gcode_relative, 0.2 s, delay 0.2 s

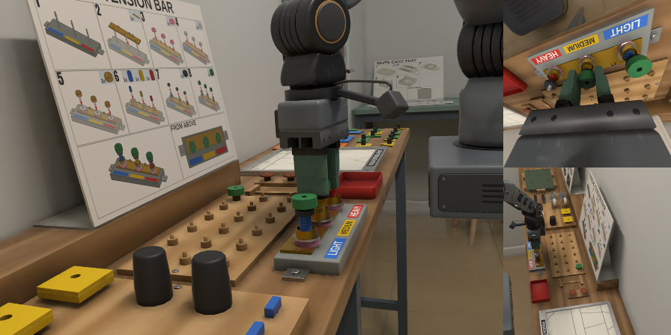R 311 349 67, 0 0 -100, 17 98 0, 26. Camera 182 906 202, 36 -91 -19, -93 -35 -8

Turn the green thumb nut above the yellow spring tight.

G91 G1 X-0.5 Y0.5 Z-0.1 A0.0 B0.0 C-23.2 S20.3
